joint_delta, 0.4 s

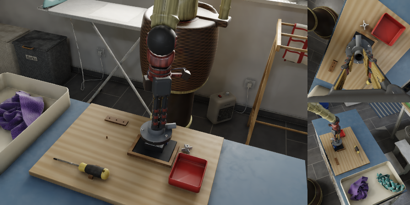R joints -16 26 39 80 0 35 67, 604 166 149, 0 0 -100, 78 62 0, 30. Torso joints 414. Camera 1292 458 759, -74 -33 -59, -44 90 4

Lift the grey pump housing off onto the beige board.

R499492496504499509502470
